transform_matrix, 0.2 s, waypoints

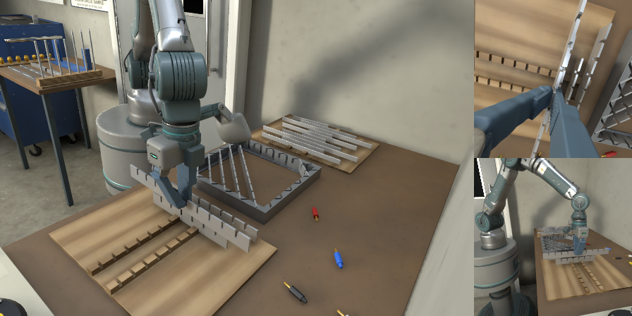R 539 -261 894, -1 0 -100, -5 100 0, 3. Base. Camera 954 -576 1273, -59 66 -47, 72 69 6
matrix: -0.999 -0.050 -0.006 0.539 -0.050 0.999 -0.002 -0.261 0.006 -0.001 -1.000 0.894; gripper: 0.003
base: 0.000 0.000 0.000

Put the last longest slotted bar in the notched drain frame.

matrix: -0.998 0.063 -0.007 0.535 0.063 0.998 0.000 -0.216 0.007 -0.001 -1.000 0.911; gripper: 0.000
base: 0.000 -0.001 0.000
